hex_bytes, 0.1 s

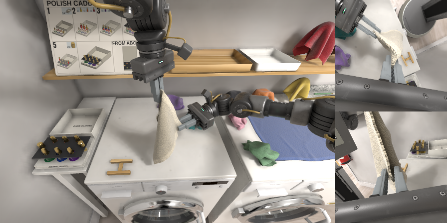R 43 389 363, -88 12 -46, -46 0 89, 15. L -27 241 338, 8 99 -7, -62 -1 -78, 3. Base. Head -3 41. Camera 557, 0 66 75, 100 0 0

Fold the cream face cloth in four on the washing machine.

8058017FE800800800DC6800800800800800800FDD800800800800800
